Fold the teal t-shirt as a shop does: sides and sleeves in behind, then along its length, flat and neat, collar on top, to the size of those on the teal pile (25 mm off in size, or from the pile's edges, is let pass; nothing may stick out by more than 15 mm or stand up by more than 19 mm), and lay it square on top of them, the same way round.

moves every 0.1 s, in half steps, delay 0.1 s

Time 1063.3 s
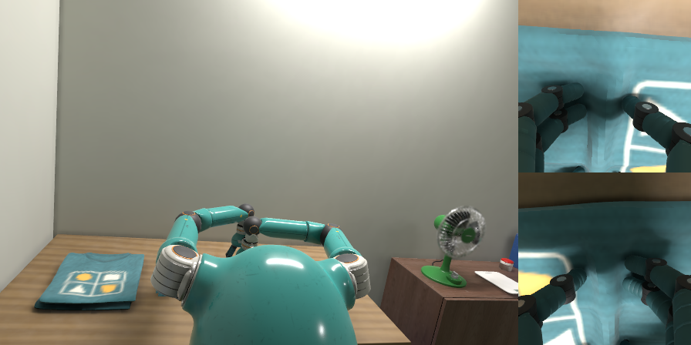C511 R505665546498600506402499480034t500474646i512527646m488525647e582609548 L499665578501600495598500520034t500525646i512472647m488475647e451607523

R510508503t500505500i500495500m500495500 L508508502t500495500i500505500m500506500
R508508502t500505500m500495500 L506508501t500494500i500505500m500506500
R508508502t500505500i500496500m500495500 L506508501t500495500i500505500m500506500
R508508502t500505500i500496501m500494500 L506508501t500494499i500505500m500506499
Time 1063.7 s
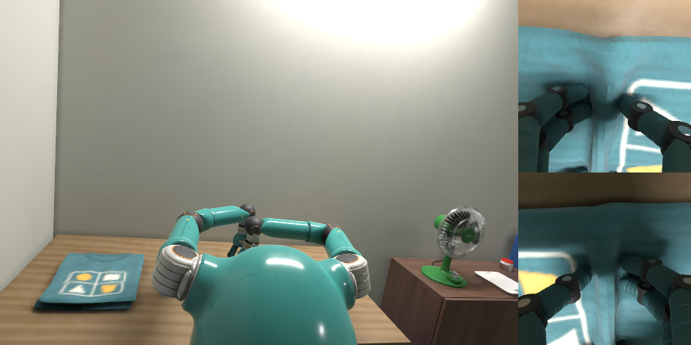C511 R507665546498600506402499480025t500479646i512523646m488521647e583609548 L500665578501600495598500520024t500520646i512477646m488480647e453607523

R508508502t500506500i500496501m500494500 L506508501t500494499i500505500m500507499
R508510502t500506500i500496501m500494500 L506506501i500504500m500507499
R510510503t500506500i500495500m500494500 L508506502t500495500i500504500
R510508503t500506500i500494500m500493500 L508508502t500496500i500504500m500505500
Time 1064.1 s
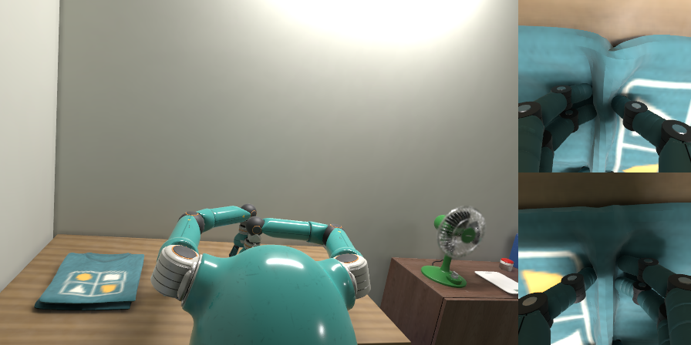C511 R508665547498600506402499480017t500484646i512520647m488517647e584609548 L502665578501600495598500520015t500515645i512480646m488486647e454607523

R510508503t500506499m500493499 L508508502t500495500i500504500m500505500
R508510502t500507500i500494500m500492499 L506506501t500495500i500504500m500506500
Rt500507499i500494499m500497498 Lt500495500i500505500m500507499
Rt500502500i500494500 Lt500494500m500508499
